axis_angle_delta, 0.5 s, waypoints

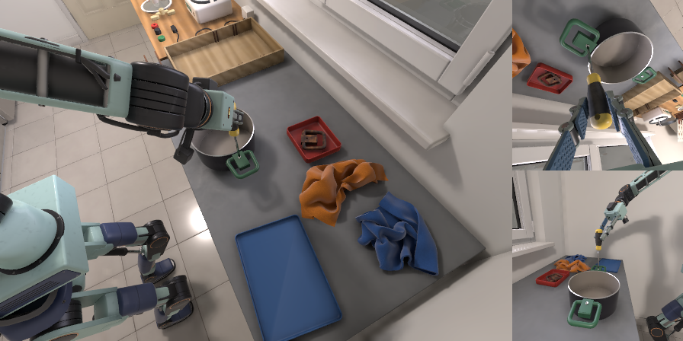R 553 -21 269, 42 47 -77, -75 66 0, 32. Base. Camera 436 -413 680, 20 49 -85, 87 -49 -7

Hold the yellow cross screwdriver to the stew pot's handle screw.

position: 0.0 0.0 -0.2; rotation: -0.13 0.18 -0.97 4.1; gripper: 0.0
base: 0.0 0.0 0.0
